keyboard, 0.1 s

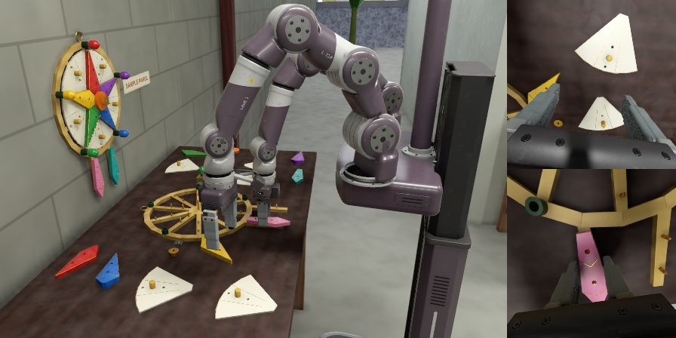R 20 615 1118, 0 100 -1, 19 1 98, 37. L -83 495 838, 0 100 0, -33 0 -94, 94. Base. Camera 642, -1 37 93, 100 2 0

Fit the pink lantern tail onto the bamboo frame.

R> z13
